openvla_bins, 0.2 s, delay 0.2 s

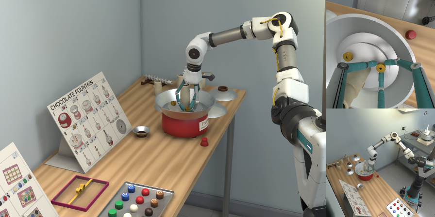R 113 -1 2288, -8 82 56, -58 42 -70, 25, tips 0 -18 199, 17 8 198, -17 12 200. Base. Camera 1078, 0 -91 -42

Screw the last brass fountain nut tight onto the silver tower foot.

128 128 128 127 182 153 5 128 136 125 118 122 124 139 122 124 128 128 128
